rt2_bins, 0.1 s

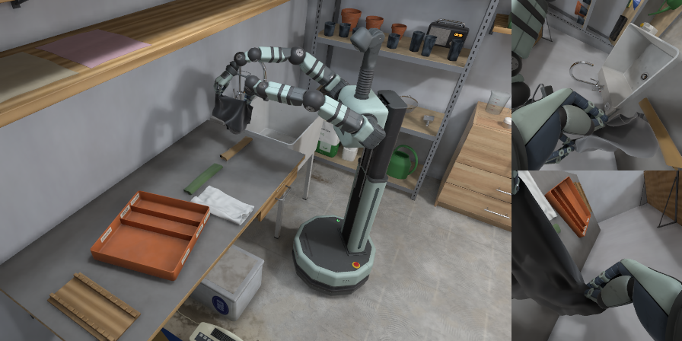R 708 -243 1201, 27 -18 -95, 74 67 8, 0, tips 14 33 104, 18 43 106, 4 41 105, -11 38 103. L 568 -146 1194, 25 -19 -95, 30 95 -12, 0, tips 8 -36 104, 18 -38 104, 1 -44 106, -10 -38 101. Base. Camera 740 1450 2039, -11 -78 -62, -99 11 3

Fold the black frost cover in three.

0 123 128 128 129 129 128 254 128 128 128 128 128 128 128 128 128 128 128 128 123 129 128 129 129 126 255 128 128 128 128 128 128 128 128 128 128 128 128 128 128 128
